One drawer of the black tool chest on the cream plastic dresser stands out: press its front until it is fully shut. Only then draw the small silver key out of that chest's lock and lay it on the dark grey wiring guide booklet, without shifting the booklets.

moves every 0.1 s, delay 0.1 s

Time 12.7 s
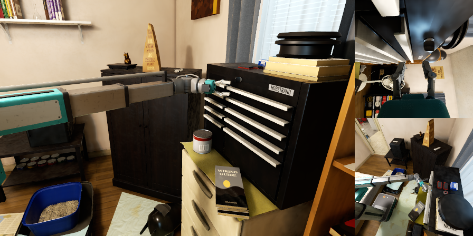C520 R555545464588498452499400501036e492545473

R500478500e500478500
R500485500e500482500
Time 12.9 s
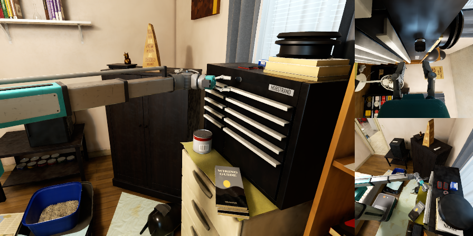C520 R555540464588499452499400501036e492540473

R500493500
hold
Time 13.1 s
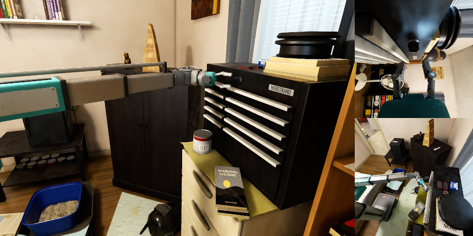C520 R555538464588500452500400500036e492538473

hold
R507500502501500500500
